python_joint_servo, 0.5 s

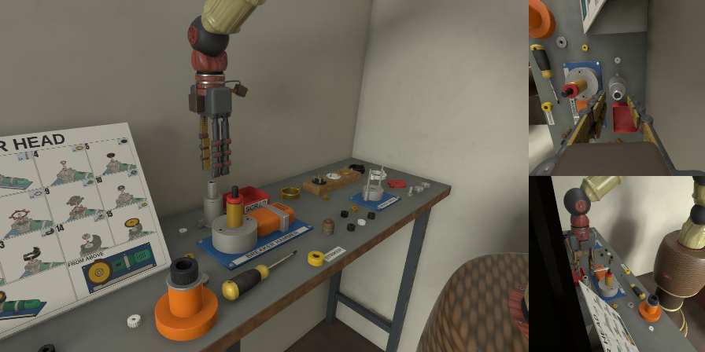R joints 13 29 25 71 0 56 -88, 694 -156 156, -1 0 -100, 96 -27 -1, 44. Torso joints 262. Camera 212 401 411, 49 -80 -36, -85 -53 3
arm.servo_j([0.232, 0.506, 0.431, 1.233, 0.001, 0.977, -1.533])
arm.gripper.move(0.044)
torso.move(0.262)

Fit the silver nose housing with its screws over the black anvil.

arm.servo_j([0.233, 0.511, 0.438, 1.233, 0.002, 0.953, -1.535])
